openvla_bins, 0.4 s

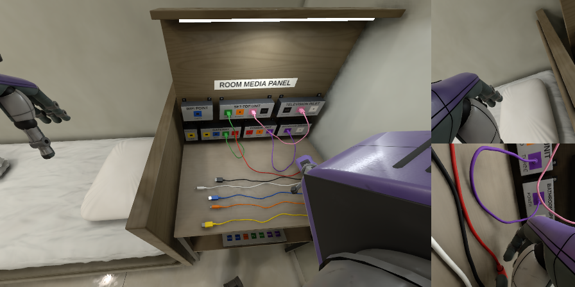R 427 125 661, 67 41 62, -15 -75 65, 12, tips 18 28 106, 18 66 108, 6 44 74, -10 40 66. L -320 -23 286, 0 70 72, 45 64 -62, 96, tips 15 12 123, 21 -106 124, 4 -106 125, -13 -107 122. Base. Head -27 46. Camera 1375, 0 -70 -72

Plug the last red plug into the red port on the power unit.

133 125 130 126 125 125 32 128 128 128 128 128 128 128 128 128 128 128 128 128 128 128 128 128 128 255 128 128 128 128 128 128 128 128 128 128 128 128 128 128 128 128 128
